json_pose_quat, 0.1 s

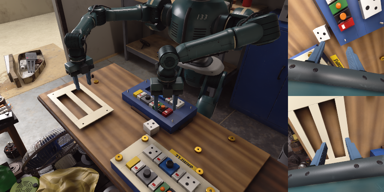R 561 -278 105, 0 0 -100, -98 20 0, 47. L 512 121 133, 0 1 -100, -61 79 1, 56. Base. Camera 1070 424 672, -64 -46 -61, -58 81 0
{"right": {"position": [0.561, -0.278, 0.105], "rotation": [0.003, -0.634, 0.773, 0.000], "gripper": 0.047}, "left": {"position": [0.512, 0.121, 0.133], "rotation": [0.003, -0.322, 0.947, 0.004], "gripper": 0.056}, "base": [0.000, 0.000, 0.000]}

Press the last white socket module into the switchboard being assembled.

{"right": {"position": [0.578, -0.330, 0.102], "rotation": [0.003, -0.635, 0.773, -0.004]}, "left": {"position": [0.536, 0.094, 0.118], "rotation": [0.007, -0.474, 0.880, 0.006]}}
